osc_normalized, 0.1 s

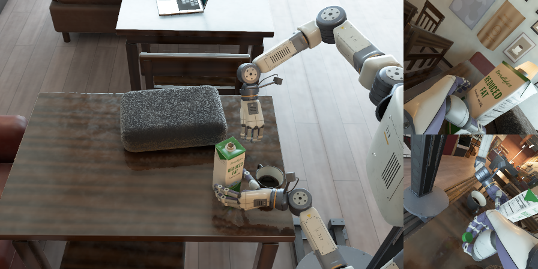R 408 -343 74, -1 0 -100, -14 99 0, 19, tips 15 28 124, 21 64 125, 4 60 125, -13 57 121, -28 60 109. L 501 -131 96, 58 -79 -17, -81 -59 0, 94, tips 15 8 124, 21 -101 125, 4 -101 125, -13 -101 121, -28 -101 104. Camera 625 701 1209, -2 -68 -74, -100 1 2

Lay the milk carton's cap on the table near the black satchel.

[-0.008, -0.017, -0.084, 0.000, 0.000, 0.000, 0.92, 0.000, 0.000, 0.000, 0.000, 0.000, 0.000, 0.000, 0.000, 0.000, 0.000, 0.000, 0.000, 0.000, 0.000, 0.000, 0.000, 0.000, 0.000, 0.000, 0.000, 0.000, -0.95, 0.000, 0.000, 0.000, 0.000, 0.000, 0.000, 0.000, 0.000, 0.000, 0.000, 0.000, 0.000, 0.000, 0.000, 0.000]
